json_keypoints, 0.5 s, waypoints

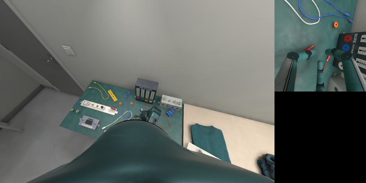R 407 -77 873, 54 15 -83, 72 -58 37, 34, tips 0 -25 152, 22 13 152, -22 13 152. Base. Camera 102 -6 1717, 55 -4 -83, -7 -100 0
{"arm": {"points": [342.0, -95.2, 972.1, 387.2, -61.4, 862.8, 426.3, -93.0, 882.6], "thumb": [0.0, -25.0, 152.3], "index": [22.1, 12.8, 152.3], "middle": [-22.0, 12.7, 152.2]}, "base": [0.0, 0.0, 0.000]}

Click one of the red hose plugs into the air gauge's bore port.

{"arm": {"points": [329.9, -92.3, 963.5, 355.5, -54.3, 849.3, 397.6, -86.2, 861.0], "thumb": [0.0, -25.2, 152.4], "index": [22.5, 12.8, 152.4], "middle": [-22.2, 13.1, 152.3]}}
